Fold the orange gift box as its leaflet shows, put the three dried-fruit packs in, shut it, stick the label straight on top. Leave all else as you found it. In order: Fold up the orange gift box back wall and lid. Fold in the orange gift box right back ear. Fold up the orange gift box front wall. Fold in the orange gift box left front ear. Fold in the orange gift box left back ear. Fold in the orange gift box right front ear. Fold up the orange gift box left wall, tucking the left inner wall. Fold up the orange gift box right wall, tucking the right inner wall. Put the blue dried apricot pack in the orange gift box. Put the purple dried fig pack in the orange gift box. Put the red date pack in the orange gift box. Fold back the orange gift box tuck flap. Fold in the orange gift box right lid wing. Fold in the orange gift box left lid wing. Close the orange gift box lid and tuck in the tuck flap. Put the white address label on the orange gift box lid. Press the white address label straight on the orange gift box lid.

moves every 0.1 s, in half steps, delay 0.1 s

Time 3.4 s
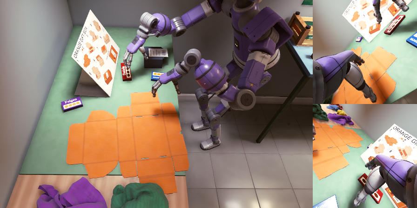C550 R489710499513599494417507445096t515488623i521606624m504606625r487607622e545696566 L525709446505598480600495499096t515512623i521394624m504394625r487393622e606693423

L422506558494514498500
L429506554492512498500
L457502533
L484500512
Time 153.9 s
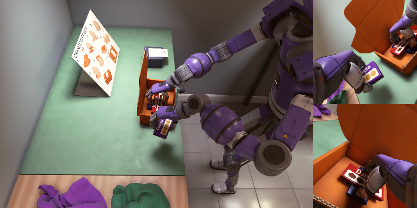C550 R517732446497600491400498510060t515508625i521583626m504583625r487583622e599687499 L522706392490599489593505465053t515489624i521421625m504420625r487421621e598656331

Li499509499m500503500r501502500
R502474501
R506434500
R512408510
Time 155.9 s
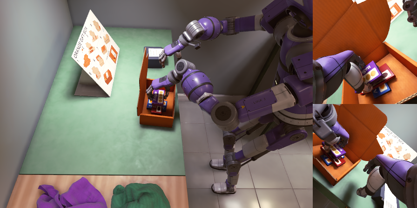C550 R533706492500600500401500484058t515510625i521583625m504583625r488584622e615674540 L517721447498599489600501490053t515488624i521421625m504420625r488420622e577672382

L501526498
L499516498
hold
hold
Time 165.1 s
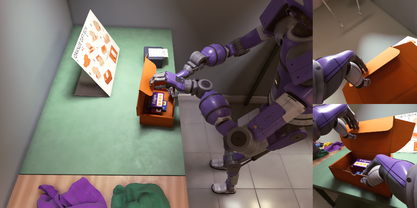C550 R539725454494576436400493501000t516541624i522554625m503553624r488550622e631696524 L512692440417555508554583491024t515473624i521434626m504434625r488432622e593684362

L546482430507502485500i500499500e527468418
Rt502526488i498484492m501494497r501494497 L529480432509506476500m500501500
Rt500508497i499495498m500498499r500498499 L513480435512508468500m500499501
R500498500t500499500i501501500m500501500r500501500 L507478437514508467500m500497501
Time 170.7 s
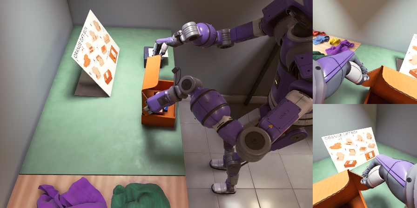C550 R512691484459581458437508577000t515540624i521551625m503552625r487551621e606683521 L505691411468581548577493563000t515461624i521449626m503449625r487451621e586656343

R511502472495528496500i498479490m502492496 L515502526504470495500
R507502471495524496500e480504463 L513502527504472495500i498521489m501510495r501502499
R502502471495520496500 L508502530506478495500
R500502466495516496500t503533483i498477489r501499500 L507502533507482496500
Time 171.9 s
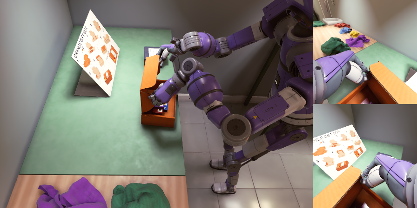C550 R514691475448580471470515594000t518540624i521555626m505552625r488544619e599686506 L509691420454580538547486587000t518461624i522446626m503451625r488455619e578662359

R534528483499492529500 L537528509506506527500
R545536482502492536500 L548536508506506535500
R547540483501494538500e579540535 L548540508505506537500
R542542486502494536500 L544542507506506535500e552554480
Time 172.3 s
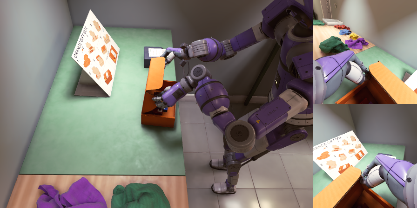C550 R519694475434570472467507594000t517540624i521555626m505552625r488544619e609692510 L515694419440570539549493587000t518461624i521446627m503451625r488455619e583666354

R540546487502492536500t499531484i498475488m500494497 L541546504506506535500t498468483i498525488e565566486
R536548490502492536500 L537550501503506537500e574572491
R531550493502494536500 L534552500504506535500e575566496
R525548495503494532500 L526550497503506530500e567554500
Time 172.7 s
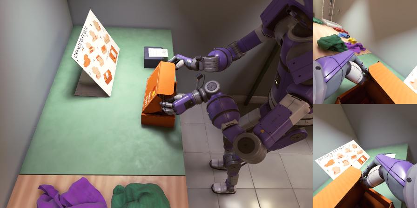C550 R529701475416547473467493594000t517540624i522554626m505552625r488544619e629698517 L523702418422546541549506587000t517461624i521447626m503450625r488455619e599682350

R518544495502494528500 L520546498502504528500t498475489i499519492m501506497e558544503
R516542496503494524500 L517546499501504525500t499491497i500506498m501502499e552540507
R513540498504496522500 L513544498502504521500t501501500i501499500m500499500r500499500e547534510
R507528498502496513500 L509532499500504513500t502501500i502498500r500498500
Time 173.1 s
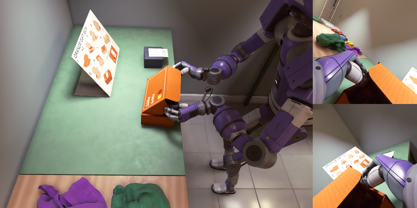C550 R532708475409530473468485593000t517539624i522553626m505551625r488544619e635700518 L527708417415529543548514586000t515462624i518447626m502450625r488455619e608688351

Rt499532484i497476488m500496499 Lt500501499i500497500m500498499r500497500
Lt499501499i500497500m500497500r500497500
Lt499505500i500493500m500492500r500492501
Lt499510501i500487499m500487501r500489501
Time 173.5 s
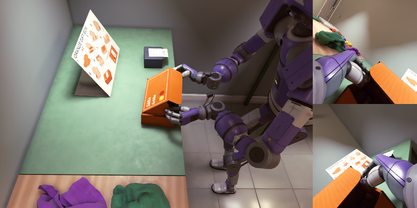C550 R533710475407524473468482593000t517539624i522553626m504551625r488544619e637700517 L528711417414523545549516586003t517464624i521444626m503448625r488452619e612691352

Li500490499m501488500r500490501
Lt499504500i500495499m501493500r499489502
Rt498531484m500497498 Lr499491502
Rt497524489i498480491m500499499r500500501 L501500498i500501500
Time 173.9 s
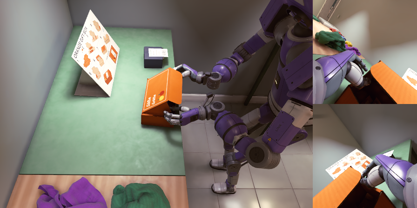C550 R533710475407524473468483593000t517539624i521553626m504551625r488544619e637700517 L528711417414524545549516586024t516473624i521433625m503435625r488438621e612691352

Rt495519492i498483493m500501500r500501501 L502500499i500501500e512508502
Rt495516494i499485494m500502501 L520496496501498498500e529514501
Rt495514495i500487495m500502501 L542492494501496496500e544516494
Rt496512495i499488495m500497498 L552486487502496494500e552512489
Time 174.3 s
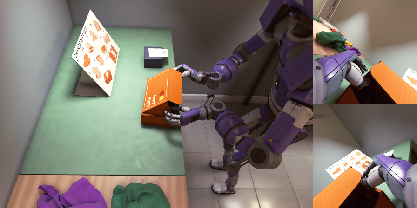C550 R533710475407524473468483593000t515538625i521553626m504552625r488545620e637700518 L530711416414525544549516586023t515472624i521434625m504434625r487434622e615692352

Rt496512496i498490496m500497498r500501501 L549486482501496496500
Rt496511496i498491496 L533484460
Ri499491497m500500499 L515482438498500499500
Rt496511497i499492497 L502470444490508499500
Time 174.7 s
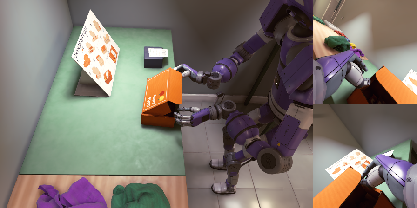C550 R533710475407524472468483593000t516537625i521552626m504550624r488546621e637700518 L540707410413527542547514587023t515472624i521434625m504434625r487434622e624690344

Rm500501500 L497458470477518499500t500502500i500498500m500497500r500498500
Rt497510497m500500501 L495450490470522501500t500508500i500492500m500492500r500492500
L495448496468522501500t500513500i500487500m500487500r500488500e482446457
L494450498468522501500r500489500
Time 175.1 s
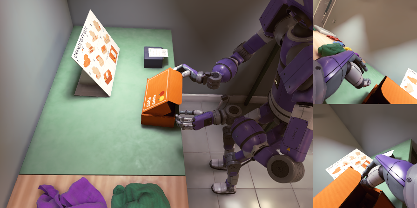C550 R534710475407524472468483593000t516537625i521553626m504551624r488546621e637700518 L540700404418533547556526579028t515474624i521432625m504431625r487431622e624683335

L494450500468524501500
Ri499492497 L495458509468524501500
L497466518468522501500
L497480530469522499500
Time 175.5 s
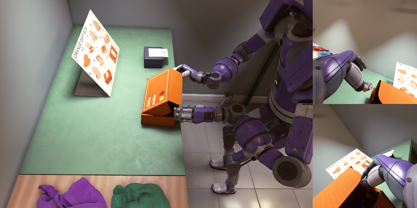C550 R534710475407524472468483593000t516537625i521553626m504551625r488546621e637700518 L539690405426544551567543561049t515485624i521421625m504421625r487421622e621672327

L496490541471522499500
L496496547471522499500
L497500551471522499500e469502513
L496500553470522501500e464502516
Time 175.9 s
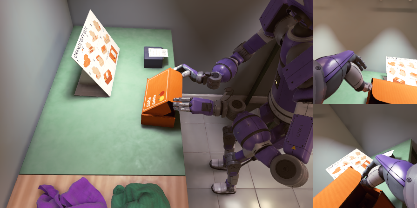C550 R534710475407524472468483593000t516537625i521553626m504551625r488546621e637700518 L539688414435557550576555535049t515485624i521421625m504421625r487420622e614670329

L497502551470520501500e463500518
L497500551471522499500e463500520
L497500551471522499500e462498522
L497502551471522499500
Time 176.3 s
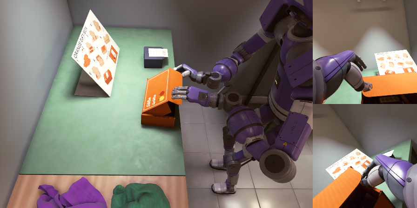C550 R534710475407524472468483593000t515537625i521553626m504551625r488546621e637700518 L539688424441566547579560513049t515485624i521421625m504421625r487420622e608670332

L497500551471522499500
L497502551471522499500
L498500554471522499500
L496500553471522499500
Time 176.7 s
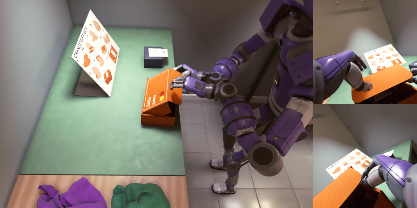C550 R534710475407524472468483593000t515537625i521553626m504551625r488546621e637700518 L539689435448575540579561487049t515485624i521421625m504421625r487420622e600669338

L497500551471520499500e447480536
L498500535479514500500
L500500515
hold
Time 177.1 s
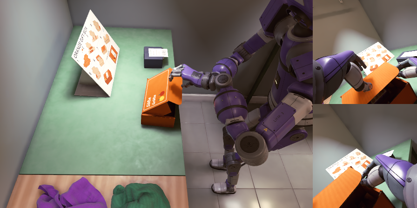C550 R533710475407524472468483593000t515537625i521553626m504551625r488546621e637700518 L539689445453583531575556464049t515485624i521421625m504421625r487420622e589666345

hold
R500500500500500500500
hold
hold
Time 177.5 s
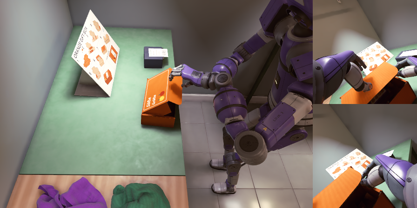C550 R534710475407524472468483593000t515537625i521553626m504551625r488546621e637700518 L539689445453583531575556465049t515485624i521421625m504421625r487420622e590666345

hold
Rt497509497 L499502502
R499504498t499504499i500496499 L494516506
R499508498501498498500t500499500i500501500 L489530509
Rm500501500r500501500 L489530509
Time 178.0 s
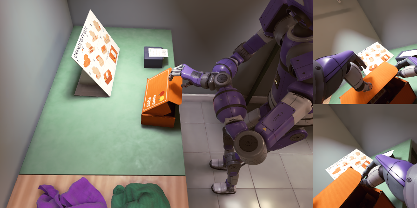C550 R534710475407524473468483593001t516536625i521553626m504551625r488546621e637700517 L538691446453583531575556465049t515485624i521421625m504421625r487420622e590668346

Rt499498500i500502500m500502500r500502500 L492522506
Rt499498500i500502500m500503500r500503500 L495512503
Rt499497500i500503500m500504500r500504500 L498506501
R496502499t500493499i500511499m500510500r500510500
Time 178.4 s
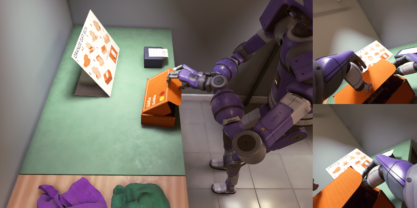C550 R534711475407524472467483593005t515534625i521555626m504553625r488548621e637700518 L537695447453583531575556465049t515485624i521421625m504421625r487420622e590669347

R498500499i500514499m500512501r500515501
R504498499i500510499r500511500
R515498500501502498500i500503500r500510500
R534496500499502498500i500498501
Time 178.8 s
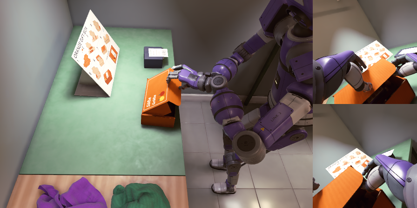C550 R534711474407525472467483593024t515528624i521568625m504565626r488562621e638700518 L537695447453583531575556465049t515485624i521421625m504421625r487420622e590670348

R551492503497504497500 Lt499501500
R555490512495504496500
R544490528497504497500e530486532
R518488549501500496500t500501500e515474553 L500502500
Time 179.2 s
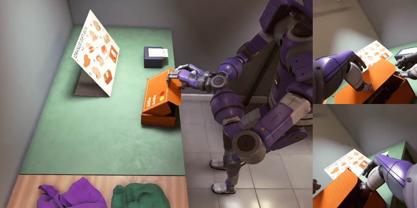C550 R543709475407526474469486594023t515527624i521566626m504566626r488566621e644700520 L537695447453583531575556465050t515486624i521421625m504421625r487420622e590670348

R492486562504494493500e502464563 L498504499
R461482551510486486500e479460561 L500510500t501500500
R437476529516478482500e456458549 L500512500
R426474515521476479500e442458539 L500516500
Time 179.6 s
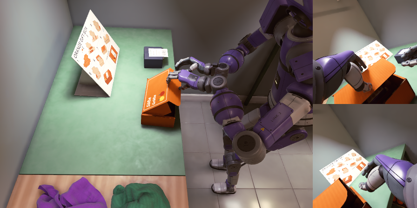C550 R542707486410533471464484592023t515528624i521566626m504566626r488566621e644693531 L537696447453583531575556465050t515486624i521421625m504421625r487420622e590670348

R426476511521474479500e439456536 L500516500
R425476513522474477500e436452533 L502516501
R428476511520476477500e436452526 L500518500
R428480503520476477500e434452518 L498518499t499500500m501500501
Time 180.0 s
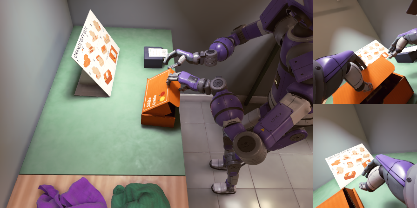C550 R525702489425553461443478579022t515528624i521566626m504566626r488566621e628682540 L537698447453582532575556465050t515486624i521421625m504421625r487420622e592671348

R433488494519474479500 L498520499
R439496479519474479500 L496516501t499500501
R448508465519476479500 Li500499501
R453514454519478479500 L496506499
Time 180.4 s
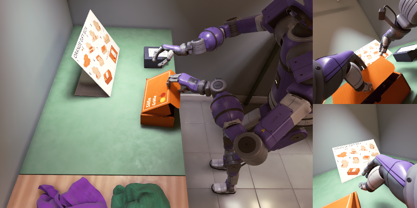C550 R512700486442569457426479564022t515528624i521566626m504566626r488566621e614674539 L537701447453582532575556465050t515486625i521422625m504420625r487420622e592672348

R456520447519476479500 Lt500499500
R457522443519476479500 Li500498500
R459522444518476481500e434474455
R458522445518478481500e434470450 Lt500499499m499501500
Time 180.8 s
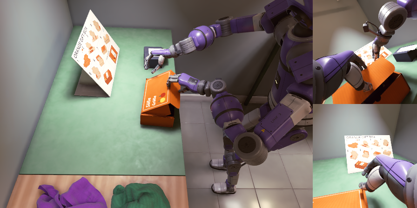C550 R505704477459581459415482550022t515528624i521566626m504566626r488566621e604671533 L537701447453582532575557465050t515486625i521422625m504420626r487420622e592672348

R456524445519478479500
R457524443519476479500
R457522443518476481500
R457524443518476481500 Li500498501m500501500
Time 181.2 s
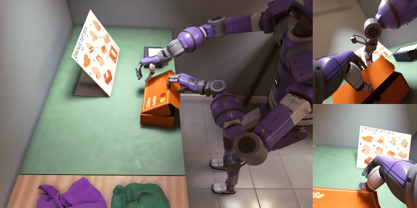C550 R497710465479591465406491532022t515528624i521566626m504566626r488566621e590665521 L537701447453582532575556465049t515485624i521421625m504420625r487420622e592673348

R460522446518478481500
R474512467512488489500
hold
hold
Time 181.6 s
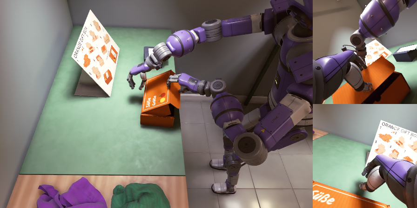C550 R490713454495596474402500518022t515528624i521566626m504566626r488566621e580660503 L537701447453582532575557465049t515485624i521421626m504420626r487420622e592672348

R499502502500500500500 Lt500501501i500497500
Li500497500
Lm501501500
Lt500501500
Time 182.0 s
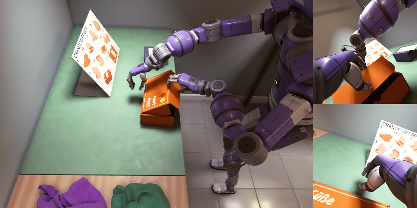C550 R490714455495596474402500518022t515528624i521566626m504566626r488566621e580660503 L537701447453582532575556465050t515485625i521421626m504420626r487420622e592673348

hold
R500510494
R500528481500498500500
R499540475
